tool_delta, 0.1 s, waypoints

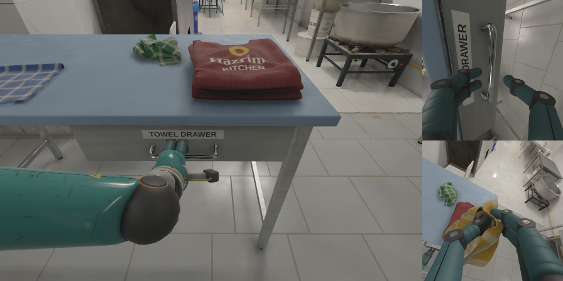R 126 -326 426, 4 57 82, 87 -42 26, 0, tips 0 -9 146, 12 4 148, -12 6 147. L -70 340 328, 1 54 84, 0 84 -54, 35, tips 0 26 146, 12 -25 147, -12 -25 147. Base. Head 0 40. Camera 1055, 0 64 76, 100 0 0

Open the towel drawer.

R499500499500500500501t500527484i500478488m500479489 L501498534500500500498t500499500i500501500m500501500 B501500500 E500499
